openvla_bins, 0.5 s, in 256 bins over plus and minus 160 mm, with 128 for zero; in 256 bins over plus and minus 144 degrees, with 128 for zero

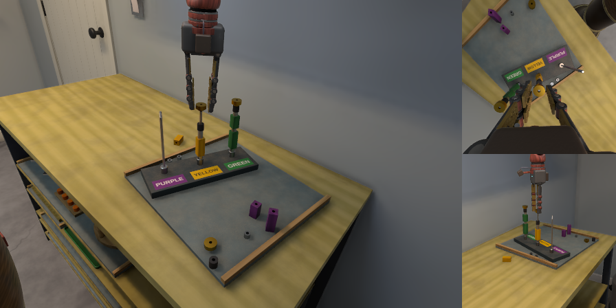R -75 -133 695, -8 84 54, -99 0 -14, 33. Base. Camera 496, 8 -83 -54

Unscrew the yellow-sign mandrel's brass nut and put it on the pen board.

128 128 128 126 153 145 45 128 128 128
